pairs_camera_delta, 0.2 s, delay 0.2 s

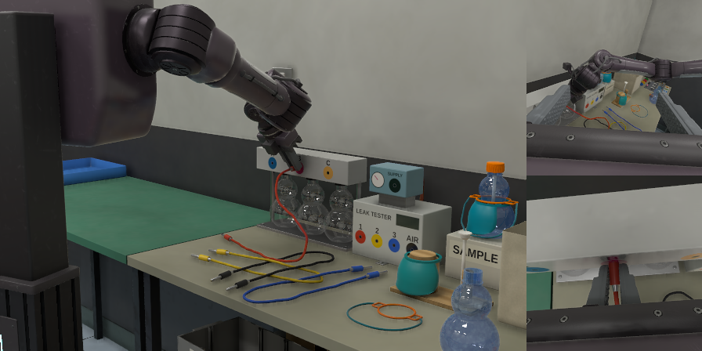R 84 -28 1866, 45 71 54, 67 13 -73, 12. L -284 -283 1751, 95 12 -30, -31 5 -95, 110. Base. Camera 522, 0 -98 -18

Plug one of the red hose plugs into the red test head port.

R: position x=+0 y=+1 z=+1 rotation rx=+1.6 ry=+0.7 rz=-0.8 grip=+18 | L: position x=+4 y=+2 z=+6 rotation rx=-0.1 ry=+0.0 rz=+0.2 | base forward=+1 left=+0 turn_left=+0.0
